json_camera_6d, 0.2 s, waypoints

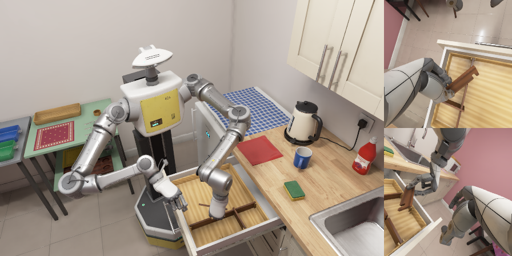R -55 340 1102, 27 88 40, 66 14 -74, 33, tips 14 17 124, 16 85 125, 7 47 80, -11 43 71. L 118 364 1167, 24 30 92, 26 -94 23, 3, tips 16 -38 134, 25 -59 135, 7 -56 135, -11 -46 60. Base. Camera 1955, -6 -79 -61
{"right": {"position": [-0.055, 0.340, 1.102], "rotation": [0.701, -0.462, 0.543, 0.662, 0.137, -0.737], "gripper": 0.033, "thumb": [0.014, 0.017, 0.124], "index": [0.016, 0.085, 0.125], "middle": [0.007, 0.047, 0.080], "ring": [-0.011, 0.043, 0.071]}, "left": {"position": [0.118, 0.364, 1.167], "rotation": [-0.934, -0.187, 0.305, 0.264, -0.936, 0.233], "gripper": 0.003, "thumb": [0.016, -0.038, 0.134], "index": [0.025, -0.059, 0.135], "middle": [0.007, -0.056, 0.135], "ring": [-0.011, -0.046, 0.060]}, "base": [0.000, 0.000, 0.000]}

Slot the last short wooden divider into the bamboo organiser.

{"right": {"position": [-0.085, 0.355, 1.094], "rotation": [0.682, -0.471, 0.560, 0.698, 0.191, -0.690], "gripper": 0.033, "thumb": [0.014, 0.016, 0.124], "index": [0.016, 0.084, 0.125], "middle": [0.007, 0.047, 0.080], "ring": [-0.011, 0.043, 0.070]}, "left": {"position": [0.117, 0.379, 1.171], "rotation": [-0.839, -0.303, 0.452, 0.424, -0.885, 0.193], "gripper": 0.000, "thumb": [0.016, -0.050, 0.130], "index": [0.024, -0.054, 0.134], "middle": [0.006, -0.050, 0.131], "ring": [-0.011, -0.046, 0.060]}, "base": [0.000, 0.000, 0.000]}
